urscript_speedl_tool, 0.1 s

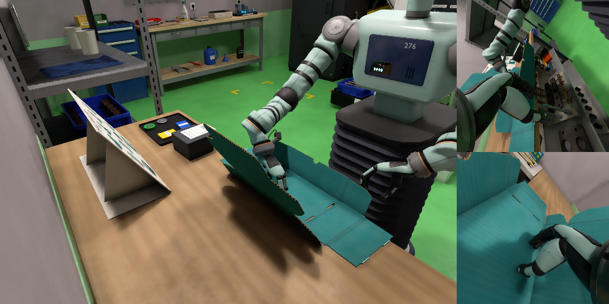R 118 540 661, 0 100 -3, 41 -2 -91, 46, tips 12 10 105, 17 68 106, 3 68 106. L 383 511 609, -28 96 -7, 80 19 -57, 36, tips 13 -15 104, 17 -63 105, 4 -64 105. Base. Camera 1355, -2 52 86, 100 4 0

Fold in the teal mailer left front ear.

speedl(in_tool([0.000, 0.000, 0.000, 0.00, 0.00, 0.00]), a=5) # right
rq_move(118) # right
set_thumb([0.000, 0.000, 0.000]) # right
set_index([0.000, 0.000, 0.000]) # right
set_middle([0.000, 0.000, 0.000]) # right
speedl(in_tool([-0.108, 0.025, 0.116, 0.10, -0.19, 0.19]), a=5) # left
rq_move(141) # left
set_thumb([0.000, 0.000, 0.000]) # left
set_index([0.000, 0.000, 0.000]) # left
set_middle([0.000, 0.000, 0.000]) # left
set_base([0.000, 0.000, 0.00])
